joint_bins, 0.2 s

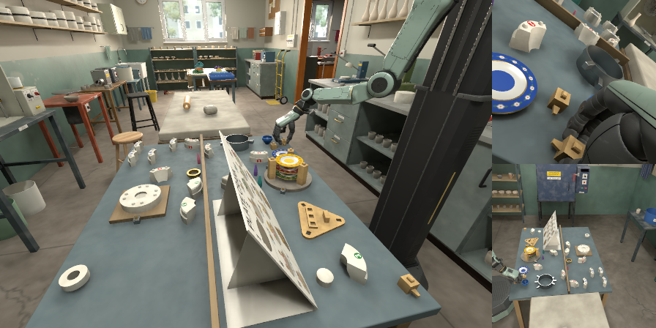R joints 60 9 70 34 -59 -65, 416 -371 23, 0 0 -100, 99 -14 0, 21, tips 20 37 149, 31 77 150, 8 77 150, -14 48 76. Torso joints 834. Base. Camera 865 691 501, -19 -86 -48, -98 22 -1

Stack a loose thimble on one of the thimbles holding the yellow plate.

128 125 143 124 118 136 13 128 129 128 128 126 128 128 126 128 128 128 126 128 128 128 128
